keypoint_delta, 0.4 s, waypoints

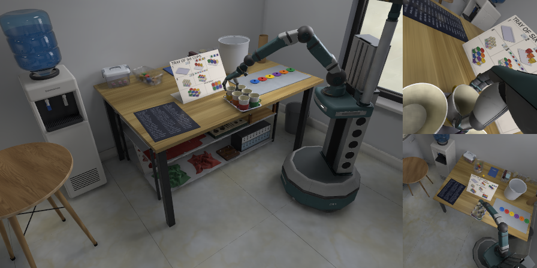R 175 844 1784, -1 100 -1, -97 0 25, 57, tips 15 9 124, 21 82 125, 5 82 126. Base. Camera 1678, -2 56 83, 100 4 0

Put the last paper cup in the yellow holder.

R500505500508500498494500502t500496500i500505500m500505500 B500500500
